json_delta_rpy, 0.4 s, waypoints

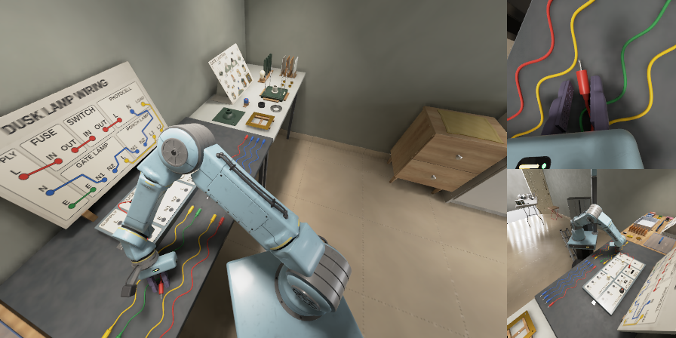R 173 434 15, -61 -5 -79, -9 100 0, 24. Base. Camera 15 165 678, 63 -17 -76, -26 -97 0

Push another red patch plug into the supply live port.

{"arm": {"position": {"x": -0.1, "y": 0.3, "z": -0.2}, "grip": 0.01}, "base": {"forward": -0.1, "left": -0.1, "turn_left": 0.0}}
